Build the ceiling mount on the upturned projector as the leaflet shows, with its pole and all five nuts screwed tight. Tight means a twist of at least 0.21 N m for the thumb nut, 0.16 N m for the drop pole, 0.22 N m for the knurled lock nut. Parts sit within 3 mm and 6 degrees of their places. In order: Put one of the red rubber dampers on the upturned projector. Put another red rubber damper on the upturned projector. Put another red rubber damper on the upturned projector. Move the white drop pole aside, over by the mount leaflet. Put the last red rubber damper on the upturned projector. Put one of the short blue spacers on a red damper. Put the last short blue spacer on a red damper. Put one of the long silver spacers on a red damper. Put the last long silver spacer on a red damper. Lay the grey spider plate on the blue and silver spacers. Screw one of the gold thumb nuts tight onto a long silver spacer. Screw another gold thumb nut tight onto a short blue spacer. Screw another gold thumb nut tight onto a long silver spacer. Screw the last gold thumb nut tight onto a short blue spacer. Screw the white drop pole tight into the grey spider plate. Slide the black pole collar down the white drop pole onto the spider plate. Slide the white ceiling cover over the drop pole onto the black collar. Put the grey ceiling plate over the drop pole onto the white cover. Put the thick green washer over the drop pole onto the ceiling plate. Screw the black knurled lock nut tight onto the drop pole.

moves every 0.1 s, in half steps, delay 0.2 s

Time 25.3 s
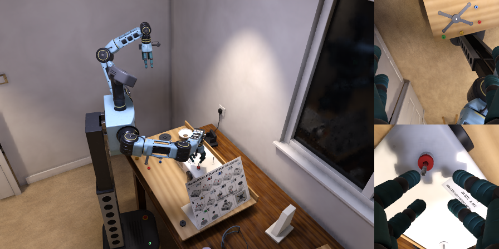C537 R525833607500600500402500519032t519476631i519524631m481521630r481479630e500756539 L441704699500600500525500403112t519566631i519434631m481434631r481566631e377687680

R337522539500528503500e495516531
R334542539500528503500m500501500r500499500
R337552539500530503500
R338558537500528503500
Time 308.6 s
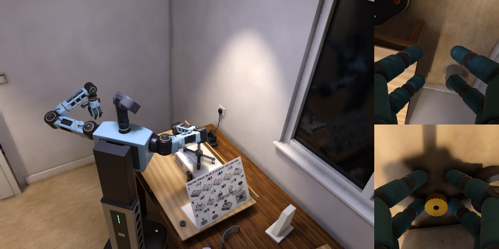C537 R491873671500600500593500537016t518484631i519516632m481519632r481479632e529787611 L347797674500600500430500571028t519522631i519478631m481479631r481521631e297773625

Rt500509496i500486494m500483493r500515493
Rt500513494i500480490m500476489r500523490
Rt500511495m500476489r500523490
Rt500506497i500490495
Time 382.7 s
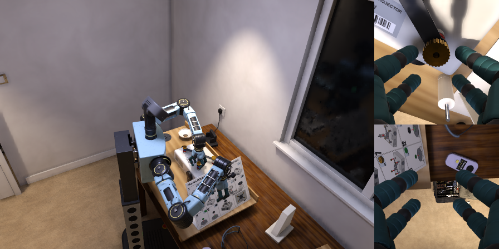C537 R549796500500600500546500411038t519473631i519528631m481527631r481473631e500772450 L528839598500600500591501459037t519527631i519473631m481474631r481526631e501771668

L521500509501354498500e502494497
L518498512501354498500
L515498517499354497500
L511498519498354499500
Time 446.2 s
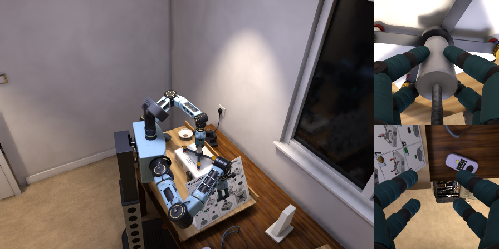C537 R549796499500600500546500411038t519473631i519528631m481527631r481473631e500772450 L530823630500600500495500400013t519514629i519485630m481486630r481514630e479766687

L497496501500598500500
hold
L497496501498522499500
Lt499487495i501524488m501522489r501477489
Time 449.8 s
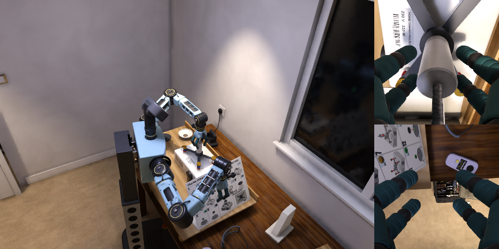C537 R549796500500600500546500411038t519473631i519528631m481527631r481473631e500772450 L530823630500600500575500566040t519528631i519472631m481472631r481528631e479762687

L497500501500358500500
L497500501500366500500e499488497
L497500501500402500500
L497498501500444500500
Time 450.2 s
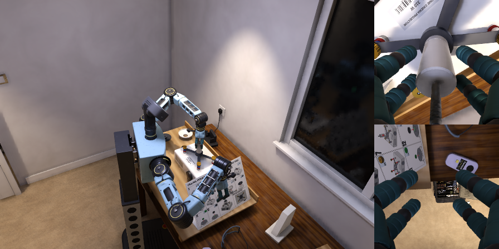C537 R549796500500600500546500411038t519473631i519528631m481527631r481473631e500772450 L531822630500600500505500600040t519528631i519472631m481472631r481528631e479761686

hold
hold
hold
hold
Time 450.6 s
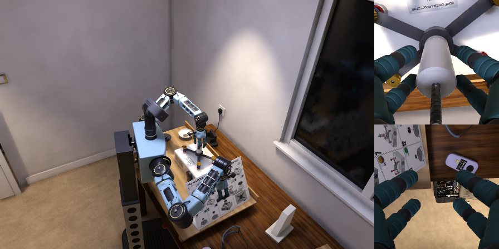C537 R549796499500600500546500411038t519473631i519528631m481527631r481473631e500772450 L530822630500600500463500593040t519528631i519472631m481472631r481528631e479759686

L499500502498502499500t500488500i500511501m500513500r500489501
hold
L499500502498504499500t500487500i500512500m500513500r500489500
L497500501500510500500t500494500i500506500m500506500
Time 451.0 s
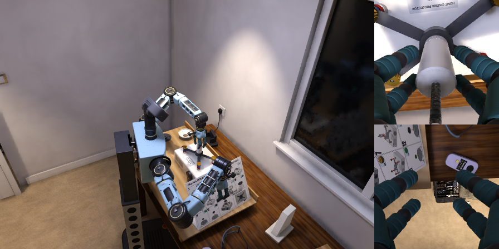C537 R549796500500600500546500411038t519473631i519528631m481527631r481473631e500772450 L531822630500600500463500593029t519522631i519476631m481478632r481524631e479759686

L497500501500546500500t500500499i500501499m500501499r500494499
L497500501500584500500t500494498i500508497m500509497r500494498
L497500501500618500500t500486495i500520492m500521491r500482493
L497500501501634498500t500479491i500530485m500531484r500473486
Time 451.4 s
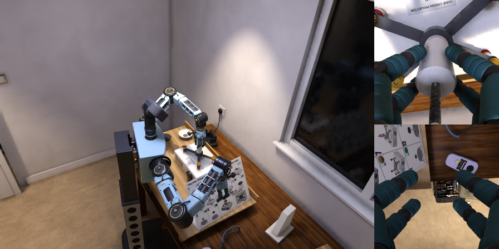C537 R549796500500600500546500411038t519473631i519528631m481527631r481473631e500772450 L531822630500600500475500597019t519517631i519482632m481483632r481517631e478760686

L497498501501640498500t499479489i500531483m500532482r500471484e502506501
L496498502501642498500t499481491i500529485m500529484r500474486
L496498502501642498500t498483492i500527487m500526486r500477488
L496498502501644498500t498484493i500526488m500525487r500478489
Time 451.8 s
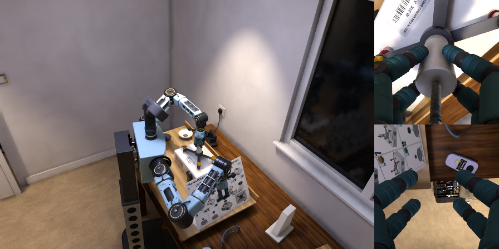C537 R550796499500600500546500411038t519473631i519528631m481527631r481473631e500772450 L531823630500600500546500589013t520513630i519484631m481486631r481514630e479762686

L496498502501644498500i500525488e503506499
L496498502501644498500t498485493m500524487
L498498503500642500500m500524488r500479490
L498498503500642500500i500524489
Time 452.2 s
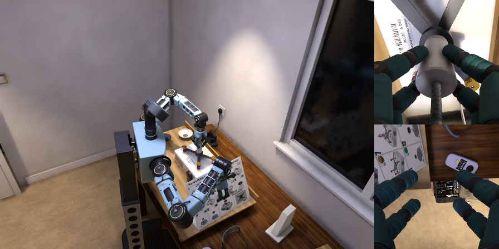C537 R549796499500600500546500411038t519473631i519528631m481527631r481473631e500772450 L531823630500600500596500528013t520513631i519484631m481486631r481514630e479763687

L498498503498642499500i500525488e500504500
L498498503499644497500
L498498503499644497500
L498498503499642497500
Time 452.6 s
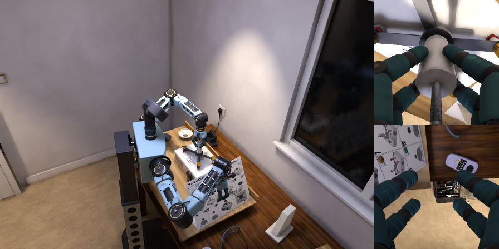C537 R549796499500600500546500411038t519473631i519528631m481527631r481473631e500772450 L531823630499600500587500451013t520514631i519484631m481486631r481514630e479764687

L498498503501642498500
L498498503501642498500e499502502
L499498502501644498500
L499498502498644499500
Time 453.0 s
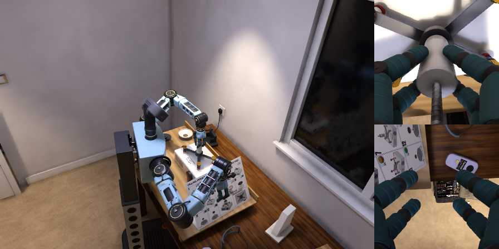C537 R549796499500600500546500411038t519473631i519528631m481527631r481473631e500772450 L530823630500600500525500403013t520514631i519484631m481486631r481514630e479765687

L499498502498644499500
L499498502498636499500
L499498502500598500500
L499498502500554500500
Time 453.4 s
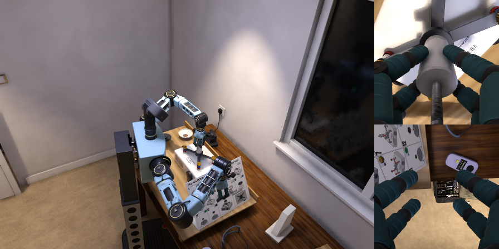C537 R549796500500600500546500411038t519473631i519528631m481527631r481473631e500772450 L530823630500600500448500415013t520514631i519484631m481486631r481514630e479766687

L499498502500522500500i501525488m501523488r501478489
hold
hold
Li501525488m501522489r501478489
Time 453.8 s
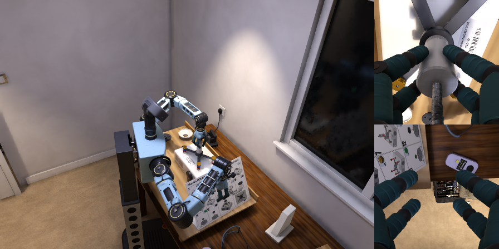C537 R549796500500600500546500411038t519473631i519528631m481527631r481473631e500772450 L531823630500600500423500436013t520514631i519484631m481487631r481514630e479767687

L497498501500510500500
L497498501500526500500e500496500
L497498501500532500500i501525488m501522489r501478489
Li501525488m501522489r501478489
L497498501500514500500i501525488m501522489r501478489
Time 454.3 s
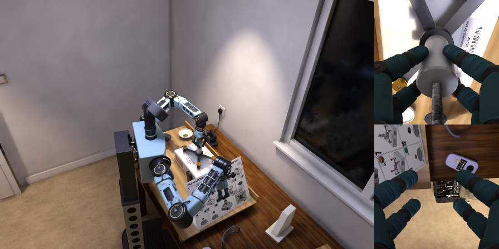C537 R549796500500600500546500411038t519473631i519528631m481527631r481473631e500772450 L531823630500600500420500440013t520514631i519484631m481487631r481514630e479767687

Li501525488m501522489r501478489
Li502525488m502522489r502478489
Li502525488m502522489r502478489
Lt499489495i501519491m501517492r501483492
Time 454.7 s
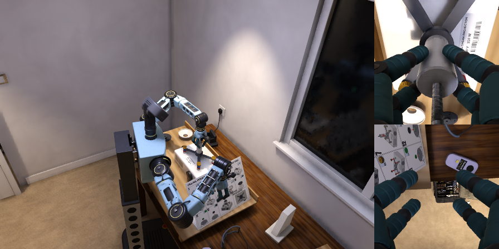C537 R549796500500600500546500411038t519473631i519528631m481527631r481473631e500772450 L531823630500600500414500448013t520513630i519484631m481487631r481514630e479767687

L497496501499500497500t499496499i500507498m500506498r500494498
L497494501t500501500i500499500m500499500r500501500
Lt499503500i500497500m500497500r500503500
L497490501t499505500i500496500m500495500r500505500
L493472503500494500500t499518500i500484500m500481500r500517500
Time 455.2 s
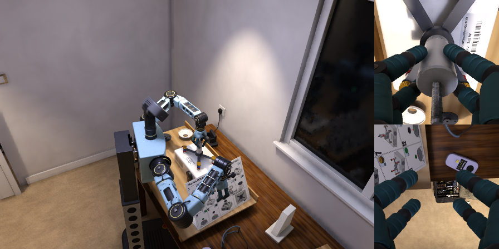C537 R549796500500600500546500411038t519473631i519528631m481527631r481473631e500772450 L531823630501600500414500448017t521515631i519482631m481486631r481516631e479767687

L483456511500480500500t498528499i500475499m500469498r500530499
L456470533500446500500t499523499i500481500m500476499r500522500
L427500560499414502500t499510500i500490500m500488500r500511500
L408530574499388502500t500500501i500497500m500498500
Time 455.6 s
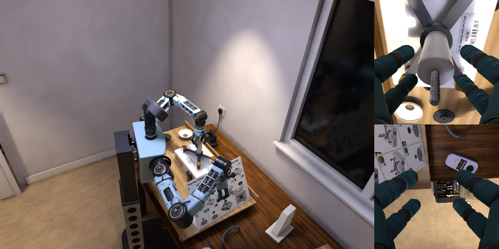C537 R549796499500600500546500411038t519473631i519528631m481527631r481473631e500772450 L529818631501600500418501443056t519537631i519465631m481464631r481536631e478766688

L407546580499376502500r500499500
L417550579499370502500t500499500
L430552581499368502500m500501500
L444552585499368502500
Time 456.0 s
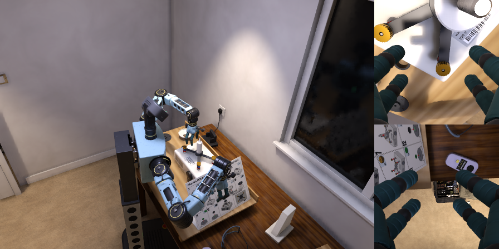C537 R549796500500600500546500411038t519473631i519528631m481527631r481473631e500772450 L516822642501600499464500407066t519541631i519459631m481458631r481542631e462769694

L456550588501370503500
L467550593501370503500
L478550598501370503500
L486554601502370501500
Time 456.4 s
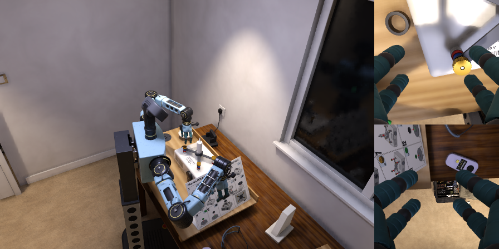C537 R549796500500600500546500411038t519473631i519528631m481527631r481473631e500772450 L508831656501600499537499407066t519541631i519459631m481459631r481541631e444774697

L493562601502370501500
L496582593502372501500
L496598582500378500500
L497602558501402498500
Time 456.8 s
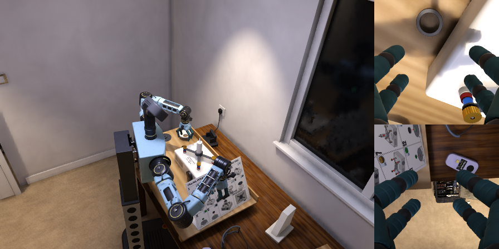C537 R549796500500600500546500411038t519473631i519528631m481527631r481473631e500772450 L506840672500600499590500455066t519541631i519459631m481459631r481541631e434776696

L497590534503432499500
L498560513503462499500
hold
hold
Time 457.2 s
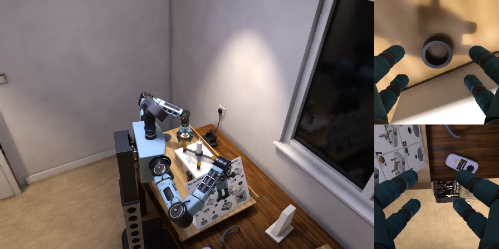C537 R549796500500600500546500411038t519473631i519528631m481527631r481473631e500772450 L506855681500600499600500507066t519541631i519459631m481459631r481541631e433777696

L498502499
hold
hold
hold
hold
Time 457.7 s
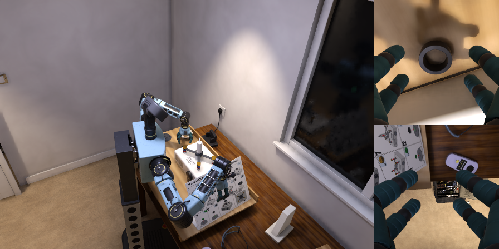C537 R549796500500600500546500411038t519473631i519528631m481527631r481473631e500772450 L506858681500600500599500511066t519541631i519459631m481459631r481541631e434778696

L500502500
hold
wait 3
L497514498
L495532497
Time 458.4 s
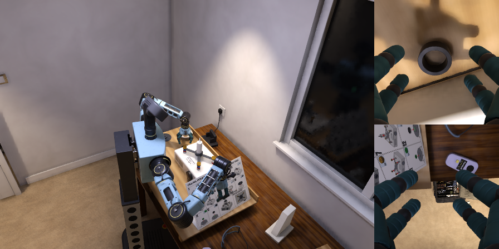C537 R549796500500600500546500411038t519473631i519528631m481527631r481473631e500772450 L506858681500600500599500511066t519541631i519459631m481459631r481541631e435778696

L495550497
L495558497500498500500
L497558498
L498550499
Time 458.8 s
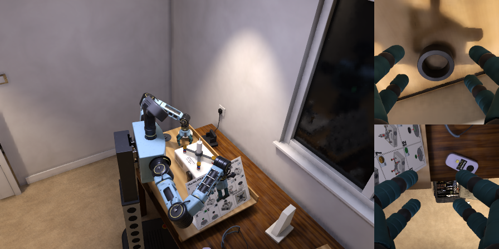C537 R549796500500600500546500411038t519473631i519528631m481527631r481473631e500772450 L506864681500600500599500511066t519541631i519459631m481459631r481541631e436779696

L498532499
hold
hold
hold
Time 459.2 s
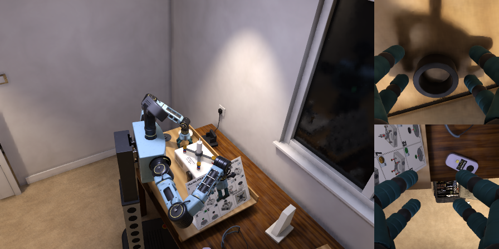C537 R549796500500600500546500411038t519473631i519528631m481527631r481473631e500772450 L506871681500600500599500512066t519541631i519459631m481459631r481541631e439780696

hold
Lt500488500i500511500m500512500r500488500
Li500512500
Lt500488500i500512500m500512500r500488500
Lt500488500i500512500m500508500r500496500
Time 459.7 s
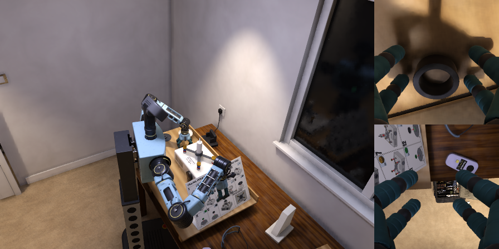C537 R549796500500600500546500411038t519473631i519528631m481527631r481473631e500772450 L506872681500600500599500512062t519539631i519460631m481461631r481539631e439781696

Lt500498499i500504499m500505499r500495499
Lt500494497i500513496m500517496r500482496
Lt500487494i500523490m500530490r500469490
Lt500481493i500530486m500538485r500461485
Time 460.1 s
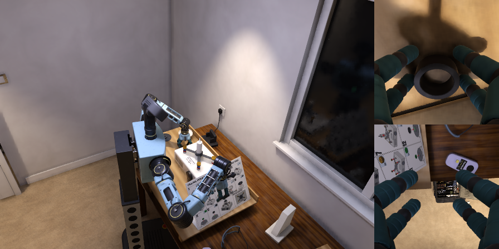C537 R549796500500600500546500411038t519473631i519528631m481527631r481473631e500772450 L506872681500600500599500512034t519524631i519474631m481468632r481533632e439780696

Lt500486495i500521490
Lt500494498i500509496
Lt500499500i500501501m500535487r500464487
Lt500500501i500499502m500533488r500466488
